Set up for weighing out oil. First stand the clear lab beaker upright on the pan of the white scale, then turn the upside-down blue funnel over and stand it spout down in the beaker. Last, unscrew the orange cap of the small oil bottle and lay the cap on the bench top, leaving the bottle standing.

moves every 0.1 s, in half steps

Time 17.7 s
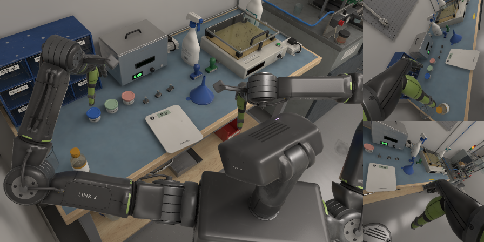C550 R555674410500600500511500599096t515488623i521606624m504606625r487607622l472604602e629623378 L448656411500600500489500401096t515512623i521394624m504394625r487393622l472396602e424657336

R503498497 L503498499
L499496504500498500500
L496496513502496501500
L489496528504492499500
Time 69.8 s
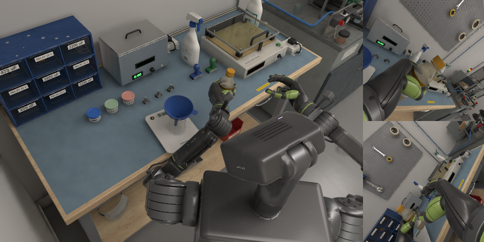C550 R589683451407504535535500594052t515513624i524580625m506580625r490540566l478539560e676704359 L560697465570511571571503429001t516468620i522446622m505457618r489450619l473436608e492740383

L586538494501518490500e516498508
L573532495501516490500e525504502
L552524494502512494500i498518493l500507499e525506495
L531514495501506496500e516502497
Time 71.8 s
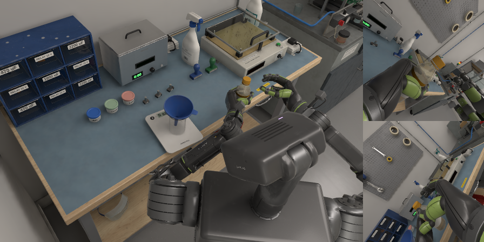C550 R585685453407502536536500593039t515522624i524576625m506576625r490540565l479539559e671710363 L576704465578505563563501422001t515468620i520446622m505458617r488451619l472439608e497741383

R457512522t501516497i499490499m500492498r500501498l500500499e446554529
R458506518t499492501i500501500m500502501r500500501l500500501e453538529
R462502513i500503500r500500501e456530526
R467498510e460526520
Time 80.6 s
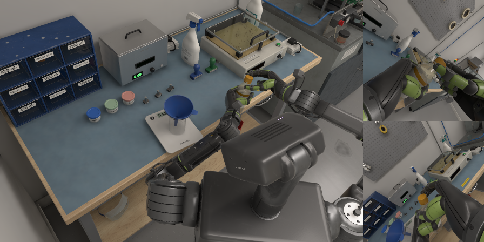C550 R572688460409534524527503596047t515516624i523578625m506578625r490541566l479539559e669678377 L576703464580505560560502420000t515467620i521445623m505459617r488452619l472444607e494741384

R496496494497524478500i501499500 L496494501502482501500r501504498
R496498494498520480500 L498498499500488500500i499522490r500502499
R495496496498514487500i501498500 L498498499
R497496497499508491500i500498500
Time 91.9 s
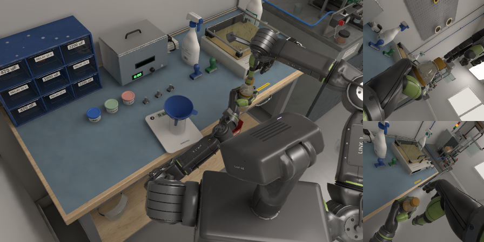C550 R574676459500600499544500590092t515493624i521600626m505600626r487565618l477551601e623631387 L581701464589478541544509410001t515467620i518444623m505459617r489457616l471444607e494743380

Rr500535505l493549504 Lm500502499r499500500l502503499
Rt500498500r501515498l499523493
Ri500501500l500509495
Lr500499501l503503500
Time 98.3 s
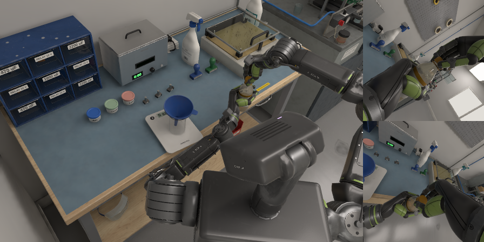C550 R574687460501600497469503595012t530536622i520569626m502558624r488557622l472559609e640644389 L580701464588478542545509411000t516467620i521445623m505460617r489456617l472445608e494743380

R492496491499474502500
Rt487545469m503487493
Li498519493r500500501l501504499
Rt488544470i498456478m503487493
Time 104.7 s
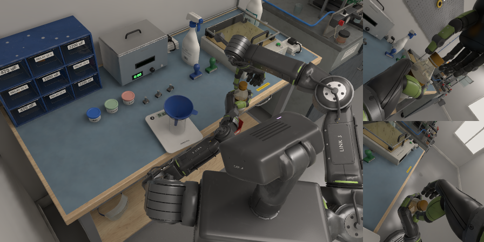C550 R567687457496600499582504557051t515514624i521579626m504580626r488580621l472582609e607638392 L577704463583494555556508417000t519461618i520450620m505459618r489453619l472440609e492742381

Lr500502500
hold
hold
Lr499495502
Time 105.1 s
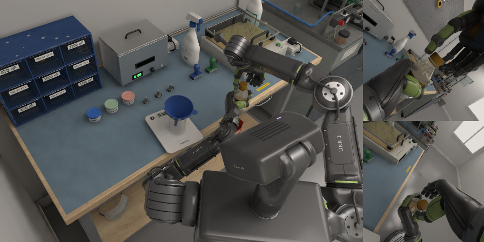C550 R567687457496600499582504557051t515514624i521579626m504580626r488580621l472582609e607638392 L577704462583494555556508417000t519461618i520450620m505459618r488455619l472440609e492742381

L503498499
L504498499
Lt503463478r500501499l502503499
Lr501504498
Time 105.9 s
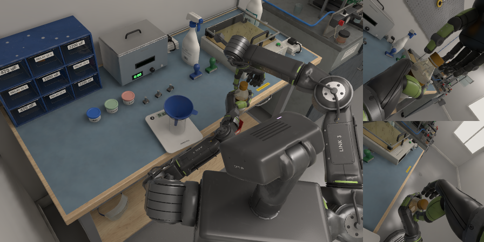C550 R567687457497600499582504557051t515514624i521579626m504580626r488580621l472582609e607638392 L577704463583494555556508417000t519461618i520450620m505459618r489454619l473441609e492742381

R501496485501500496500e504510506 L496500494495500509500l501501500
R499498485501500496500t501513498i500493499m500496499e503510505 L496500494496500507500
R501498490501500496500t500501500i500499500m500499500
L501500498499500502500
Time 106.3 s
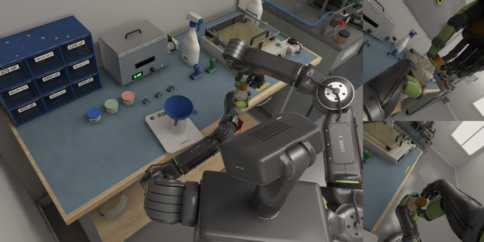C550 R567687454500600500582500557033t515525624i521571625m504573625r488575622l472577609e608639393 L576705462583500555555508417000t519461618i520450620m505459618r489454619l472440609e490741382

hold
Rt500503500i500495500m500495500r500495500l500495500
L501496496
Ri500494500m500495500r500495500l500495500
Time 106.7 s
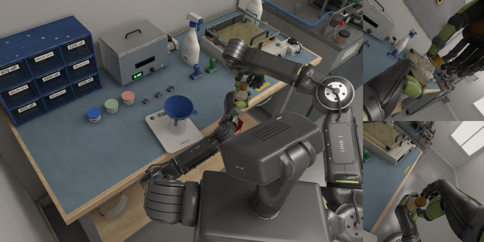C550 R567687454500600500582500557035t515522624i521571626m504572625r488573622l472575609e608639393 L576705462583501555555508417000t519461618i520450620m505459618r489454619l472440609e490741382

Rt500504500i500494500m500495500r500495500l500495500
Rt500503500i500494500m500495500r500495500l500495500
Rt500504500i500500499m500495500r500495500l500495500
Rt500499500m500495500r500495500l500495500
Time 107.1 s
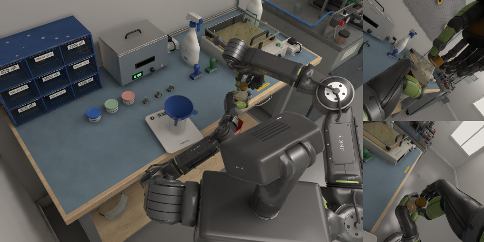C550 R567687454500600500582500557025t515526624i521567626m504565625r488566622l472568609e608639393 L576705462583501555555508417000t519461618i520450620m505459618r489454619l472440609e490741382

Ri500501499m500495500r500495500l501495500
Rt501511498i500492499m500497499r500495500l501495500
Rt503533488i499481495m500492496
Rt504538484i499479493m500490495
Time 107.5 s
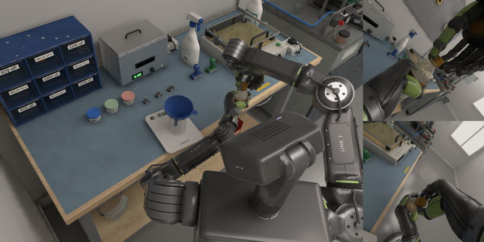C550 R567687454500600500582500557022t515528624i521566625m504563626r488560622l473562609e608639393 L576705462583500555555508417000t519461618i520450620m505459618r489454619l472440609e490741382

Rt504538483i499477492m501489495 L503498499499500502500
Rt505538481i499475490m501488494
hold
Rt506542477i498471488m501487493 L501496496
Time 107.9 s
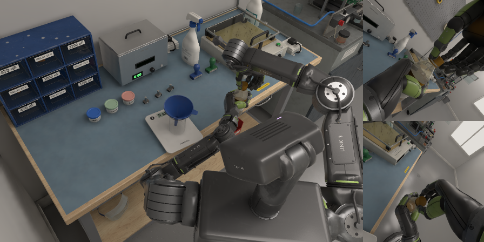C550 R567687454500600500582500557019t515530624i523567626m504563625r488559622l473561609e608639393 L576705462583501555555508417000t519461618i520450620m505459618r489454619l472440609e490741383

R501498496500494500500t507548470i497467485m501484492
R501498496500470500500t508549468i499465484m501483492
R501498496499444502500
R503496497499420502500i500464483
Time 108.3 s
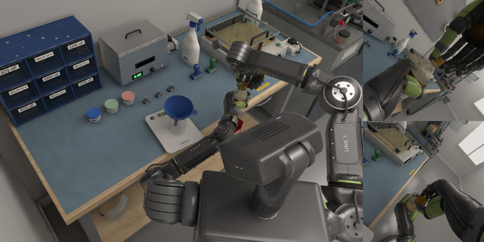C550 R567687454500600500568500573018t519532623i521568626m503562625r488559622l473561609e614638392 L576705462583501555555508417000t518461618i520450620m505459618r489454619l472440609e490741383

R503496497501406503500
R503496499502410501500t499547470i499462482m502487494
R501496498502426501500
R496496499501456503500t490544471i502461481m501492495
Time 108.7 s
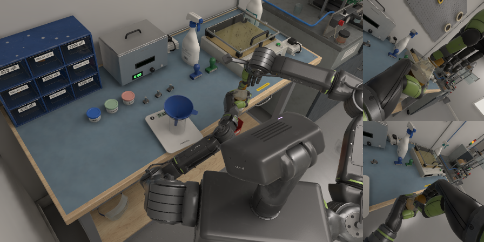C550 R568687454501600500513499599011t532536621i518569626m504556623r488559622l473561609e632641390 L576705462583501556556507417000t519461618i520450620m505459618r489454619l473440609e490741383

hold
Rt484542471i502460480m501494496
hold
R493494496497498501500
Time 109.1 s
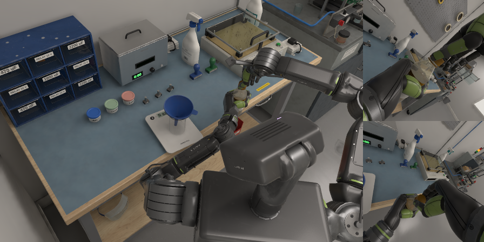C550 R568687455500600501506499600011t533537621i518569626m504556623r488559622l473561609e634642390 L575705462583501556556507417000t519461618i520450620m505459618r489454619l473440609e490741383

R490494492497490501500
R482496490499482502500
R480496489499472502500t486542472i501458479
R478496489499466504500
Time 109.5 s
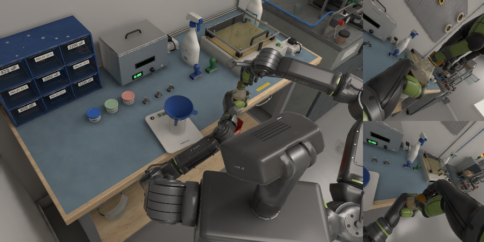C550 R567687454501600501496499600011t531537621i518571626m504556623r488559622l473561609e635643390 L575705462583500556556507418000t519461618i520450621m505459618r489454619l473441609e489741382

R482496490497474503500
Rm501494498
Ll500502500
hold
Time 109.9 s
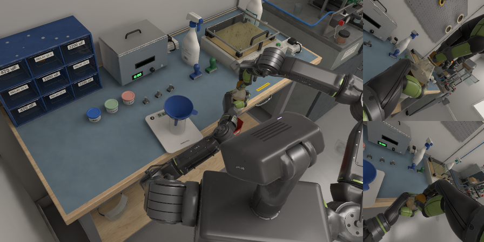C550 R567687454502600501487499599011t531538621i518571626m504555623r488559622l473561609e637644390 L574704462582499557557507418000t519460618i520450621m505459618r489454619l473441609e490741382

R484496491497490503500
R483496488497474503500t486541472m500496498
R483496486497460503500 Ll501503499
R483498486496468505500i502458480
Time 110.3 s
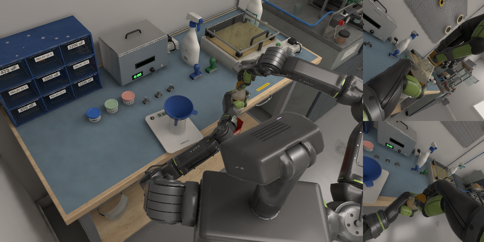C550 R566687453502600501474499597009t531540621i519573626m503555623r488559622l473561609e639645390 L574704462582499557557507418000t519460618i520450621m505459618r489454619l472441609e490741382

Ri500455479
hold
R482496490497494503500
R484496491497502503500
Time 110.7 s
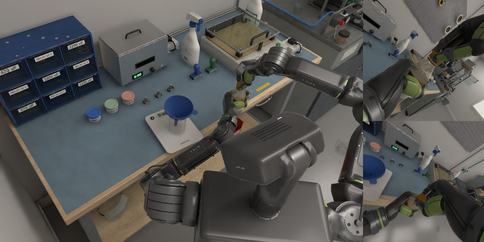C550 R567687453502600501470499595009t532540620i519574626m503554622r488559622l473561609e640646390 L574704462582499557557507418000t519460618i520450621m505459618r489454619l472442608e489742382

R487498487496536505500
R491498482496570505500
R490496480499562504500m502494497
R487496481499528504500t489538473i498454480m503489495
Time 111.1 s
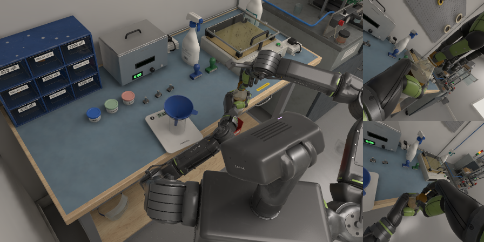C550 R567687452501600502507498600014t525541621i522576626m502562625r488559622l473561609e633641390 L575704461583499556556508417000t519460618i520450621m505459618r489454619l472442608e490741382

R487498483497486503500t491538473i497454480m503485493
R486498485496456501500
R485500487495456503500
R483498486495474503500t491537474m503486494
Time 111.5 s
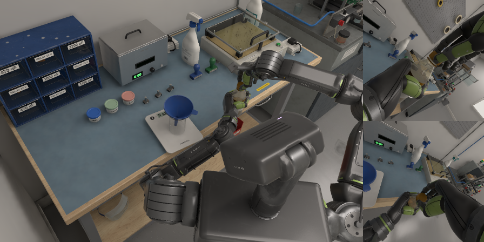C550 R566687451501600502490498600013t524541621i522578626m503561624r488559622l473561609e637643390 L575704461582499557557508418000t519460618i520450621m505459618r489454619l472442608e490742381

R482498486497486503500
R481498487497492503500t505539471i497453483m501486494r500498500l500498500
Rt514529478i496456483m500488494r500497500l500497500
Rt514521485i497462483m500482492r500496500l500496500
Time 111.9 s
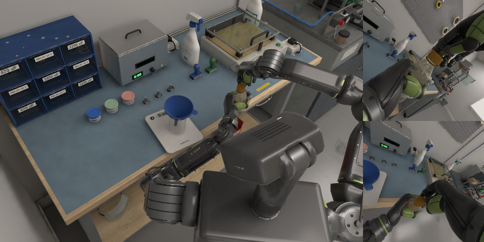C550 R566687451500600502486498599000t516568605i522564625m504557623r488558622l473560609e637644390 L575704460583497556556510418000t520460618i520450621m505460618r489454619l473440609e490742380

Rt505507497i497465484r500496500l500496500 Lt503464478l500503500
Ri497465484m500486494
Rt504508496r500497500l500498500
Rt504510494i496464483m500485494r500497500l500498500
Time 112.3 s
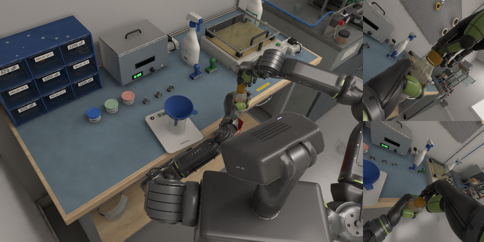C550 R566687452500600502486498599000t516568607i522563625m504555623r488554622l473556609e637644390 L575704460582497557557511418000t521460618i520450621m505460618r489454619l473438609e490743380

Rt506511492i497463482m502486493r500497500l500497500
R501498498500500500500t506511491m502486493 L501496498500500500500
Rm501485493r500498500l500498500 L501496498
Rt506512490r500498500l500498500
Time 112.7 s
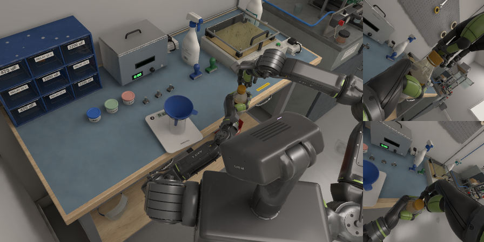C550 R566687452500600502486498599000t514568608i522556624m504545620r488551622l473553609e638644390 L575703459581494558558513420000t521460618i520450621m505460618r489454619l472439609e491744378

Ri498471483r500498500l500498500
Rt504512490
Rt502508493i498474485m500494497
R494498494t501502498i499479488m499496498 L501502504
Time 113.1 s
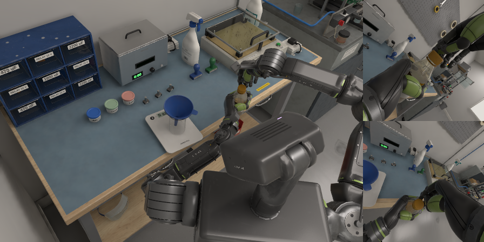C550 R566686453500600503486498599000t516568608i523556624m505546621r488549622l472551609e638644390 L575703459582494557558513419000t521460618i520450621m505460618r489454619l472439609e491744379

R493492496t500496503i499484492m499499500
R494480500t500490507i503487494m500501501
R495470503t501486509i503490495m500502502r500501500l500501500
R496462501498502506500t497477511i497503499m499510503r499509501l498508501
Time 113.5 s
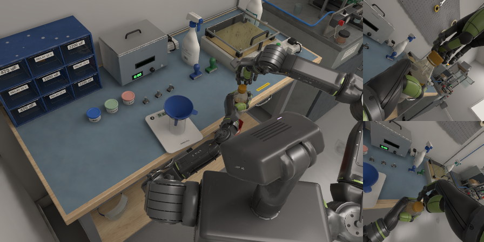C550 R565683453500600502485498599000t515562612i526548620m503547622r488549622l472551609e636643390 L575703460582495557558513419000t521460618i520450621m505460618r489454619l472439609e491743379

R498460499498502512500t496471512i499513503m499512503r500512500l499509500
R499466497498502520500t496455511i502529506m499527503r500523500l500523500
R497474497497502528500t497450509i501536505m500531502r501524500l500528500
R497484495495500534500t499466502i499528501m501523500
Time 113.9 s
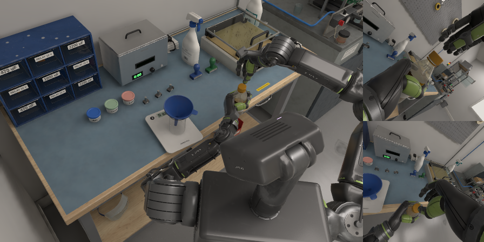C550 R564676453486599500487498599036t511521625i526573625m502572626r487571622l471573610e639643389 L575704460582496557557511419000t520460618i520450621m505460618r489454619l472440609e491743380

R497488495494500536500t501485499i499514499m501513499r500514500l502511499 Ll503503499
R496492494496502539500t502497500i498504500m501505500l501505499
R494492494496502539500t502500500i498500500
R494492492496500539500t502501500i498499500 Ll501501500
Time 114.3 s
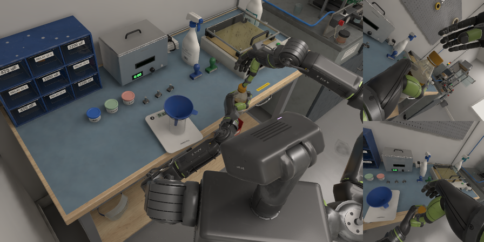C550 R562674453459591497488498599064t513507625i524587625m503585625r488584622l472586609e647650388 L575704460582496557557511419000t520460618i520450621m505460618r489454619l473440609e491743380

R494492492496500539500i498498500
R494492494494502538500t501501500
R492492493494502538500
R492494493496500537500t501501500
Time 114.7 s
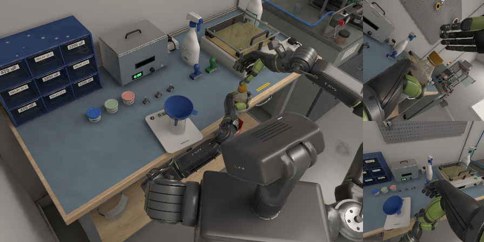C550 R560673452435576494489498599062t514508625i522585625m504585625r488584622l472587609e654659387 L575704460582496557557511418000t520460618i520450621m505460618r489454619l473439609e491743380

R494494494496500537500
R492494493496500539500t501501500i499499501
R492496493496502539500e519540494
R492496493494502538500i500499500e517538493
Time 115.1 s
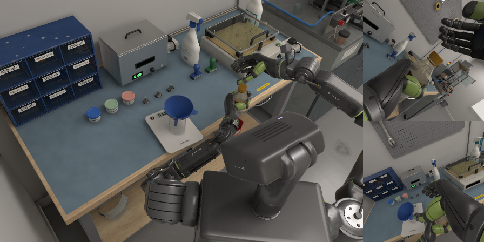C550 R557671451416555493490498600061t515509625i521585626m504585625r488584622l472587609e659668385 L576704460582496557557511419000t520460618i520450621m505460618r489454619l473439609e491743380

R492494493494500538500e512540496
R489496494496500537500e507542498
R489496494496500537500e508540496
R488496492496500539500e505540497
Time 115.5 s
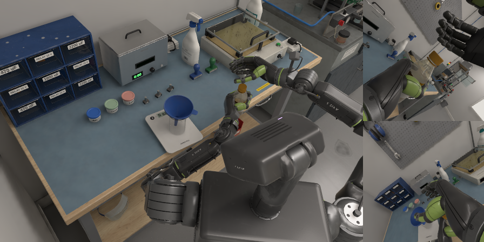C550 R555670450405529492491499600061t515509625i521584625m504585625r488584622l472587609e662676384 L576704460582497557557511419000t520460618i520450621m505460618r489454619l473439609e491743380

R490494492496502537500e501542498
R490496492496502532500e501538498
R492496493497500528500e498530499
R492498493498500520500
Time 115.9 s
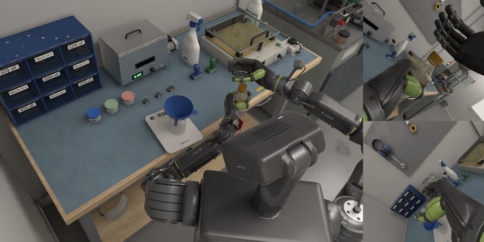C550 R553668449400505492492500600061t515509625i521584625m504585625r488584622l472587609e662683384 L576703460582496557557512419000t520460618i520450621m505460618r489454619l473439609e491742380

R493500496499500510500
hold
R497498497499500502500
hold
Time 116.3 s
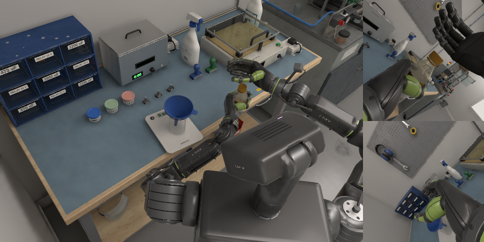C550 R553668449400499492492500600061t515509625i521584625m504585625r488584622l472587609e662685384 L575704460582496557557511419000t520460618i520450621m505460618r489454619l473439609e491743380

hold
hold
hold
R495498496
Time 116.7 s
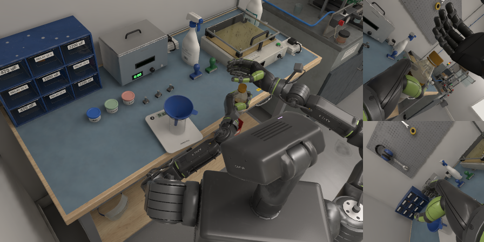C550 R553668449400499492492500600061t515509625i521584625m504585625r488584622l472587609e662685384 L576704460582496557557511419000t520460618i520450621m505460618r489454619l473439609e491743380

hold
hold
R497498497
Rt509505500i500506500m500501500
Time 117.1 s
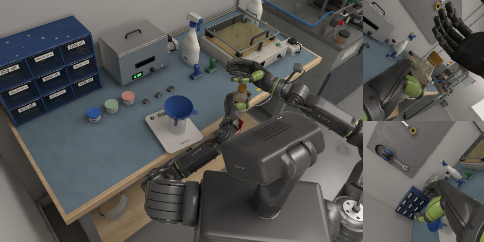C550 R552668449400499492492500600061t515509625i521584625m504585625r488584622l472587609e661685384 L575704460582496557557511419000t520460618i520450621m505460618r489454619l473439609e491743380

Rt535522497i501522496m500512501r500507500l500502500
Rt553546483i503542486m500533499r498522499l497510496
Rt547566466i504547477m501553488r497543490l493520490
Rt512573454i504536477m501554477r496544483l490527483
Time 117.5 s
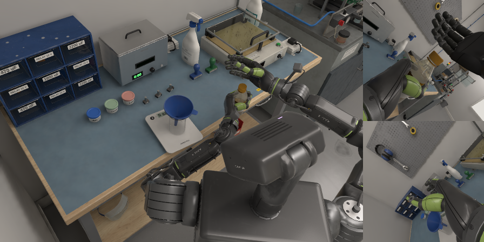C550 R552668449400499492492500600057t568548611i524623614m504617625r486607621l469596606e661685384 L575704460582496557557511419000t520460618i520450621m505460618r489454619l473439609e491743380

Rt490554463i502517486m501536478r497536479l491524482
Rt489527480i502508492r498516488l495514488
Rt493510492i500499500m500503497 Lt503465478i499519490
Rt498501500i499480511m500487510r500494505l500500501 Lt504464477
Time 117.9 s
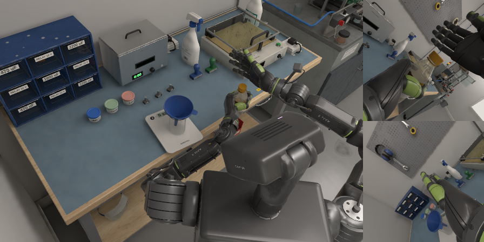C550 R552668449400499492492500600031t562600575i527641599m504652604r483640602l461619589e661685384 L576704460582496557557511419000t520460618i520450621m505460618r489454619l473439609e491743380

Rt501498503i497455513m500461517r502474512l502488508 Lt504465477i499518490
Rt504495504i497450506m500442509r503453510l505468511 Li499519490
Rt502497503i498462496m500450499r503449499l506458505 Li499518490
Rt502497501r502464491l505463494
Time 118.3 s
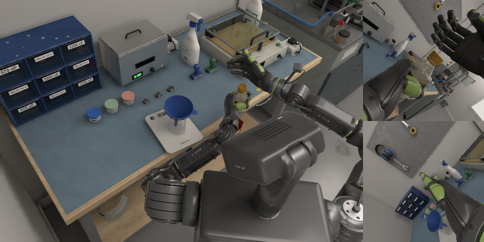C550 R552668449400499492492500600000t564597579i523589609m504596617r486595614l466590600e661685384 L575704460582496557557511419000t520460617i520450620m505460618r489454619l473439609e491743380

Ri500492496m500490496 Lt504466478
Rt502498501m500495497 Lt504467477i499517491
Rt501499501l501498498 Lt504466478i499518491
R499500497501500498500i500499499 L497498497499500502500
